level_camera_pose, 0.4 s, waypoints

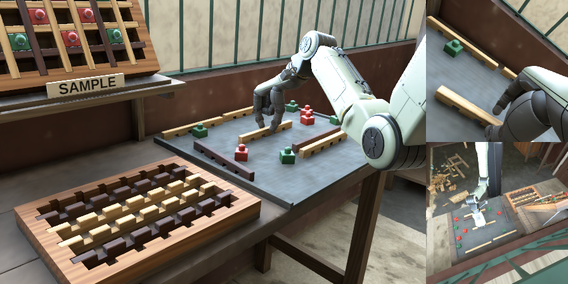R 165 351 1015, 0 100 0, -63 0 78, 10, tips 19 36 148, 21 77 150, 8 52 89, -13 49 79. Base. Camera 393, 1 37 93, 100 -3 0
R541588504500600500437500578010t500500500i500500500m500500500r500500500 B500500500

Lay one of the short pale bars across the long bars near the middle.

R541589504500600500437500578002t500504500i501493500
